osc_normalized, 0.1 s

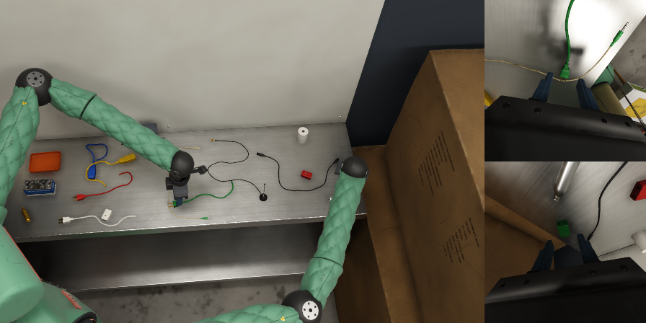R 1079 -477 63, 45 9 -89, -19 98 1, 46. L 663 2 64, -9 10 -99, -72 -70 0, 46. Camera 71 -615 1624, 46 27 -85, 53 -85 2

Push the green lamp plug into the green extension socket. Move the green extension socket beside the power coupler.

[0.002, 0.005, -0.003, 0.000, 0.000, 0.001, 0.16, 0.003, 0.003, -0.002, 0.000, 0.000, 0.001, 0.16]
